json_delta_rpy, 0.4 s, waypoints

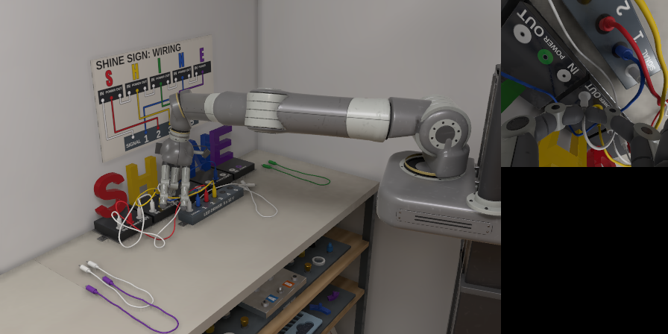R 815 -104 66, 18 10 -98, -51 86 0, 1, tips 0 -14 158, 30 124 157, 0 11 160, -30 125 156. Base. Camera 57 1248 804, 31 -86 -40, -94 -34 -1

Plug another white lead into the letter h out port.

{"arm": {"position": {"x": 0.0, "y": 0.0, "z": -20.0}, "rotation": {"roll": 0.2, "pitch": 0.0, "yaw": -0.1}, "grip": 0.00, "thumb": {"thumb_x": 0.0, "thumb_y": 22.5, "thumb_z": -16.7}, "index": {"index_x": 0.0, "index_y": -10.0, "index_z": 8.1}, "middle": {"middle_x": 0.0, "middle_y": -36.0, "middle_z": -29.6}, "ring": {"ring_x": 0.0, "ring_y": -10.3, "ring_z": 8.5}}}
